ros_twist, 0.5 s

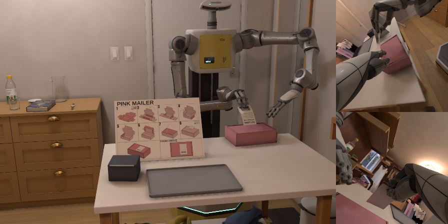R 611 -13 188, 82 4 -58, 58 3 82, 0, tips 17 44 133, 25 55 135, 6 57 135, -12 52 130. L 619 221 120, -1 5 -100, -17 98 5, 40, tips 30 -104 102, 29 -155 105, 5 -166 110, -19 -156 105. Base. Camera 2279 -819 633, -94 22 -25, 23 97 -2

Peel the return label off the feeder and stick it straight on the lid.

right_twist: {linear: {x: 0.004, y: 0.013, z: -0.012}, angular: {x: 0.00, y: 0.00, z: -0.07}}
right_gripper: {position: 0.000}
right_thumb: {thumb_x: 0.000, thumb_y: 0.000, thumb_z: 0.000}
right_index: {index_x: 0.000, index_y: 0.000, index_z: 0.000}
right_middle: {middle_x: 0.000, middle_y: 0.000, middle_z: 0.000}
right_ring: {ring_x: 0.000, ring_y: 0.000, ring_z: 0.000}
left_twist: {linear: {x: 0.000, y: -0.001, z: 0.000}, angular: {x: 0.00, y: 0.00, z: 0.00}}
left_gripper: {position: 0.040}
left_thumb: {thumb_x: 0.000, thumb_y: 0.000, thumb_z: 0.000}
left_index: {index_x: 0.000, index_y: 0.000, index_z: 0.000}
left_middle: {middle_x: 0.000, middle_y: 0.000, middle_z: 0.000}
left_ring: {ring_x: 0.000, ring_y: 0.000, ring_z: 0.000}
cmd_vel: {linear: {x: 0.000, y: 0.000}, angular: {z: 0.000}}
